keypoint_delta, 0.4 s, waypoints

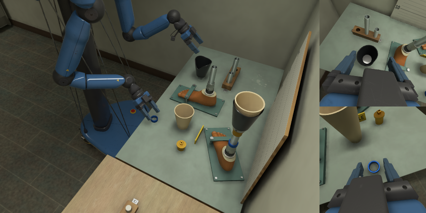R -38 1001 856, 59 65 -48, -63 0 -78, 60. L 226 806 1214, 67 70 -23, -32 0 -95, 94. Base. Camera 1044, 0 74 67, 100 0 0

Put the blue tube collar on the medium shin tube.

R505524494502498501501499501 L500500500 B500500500
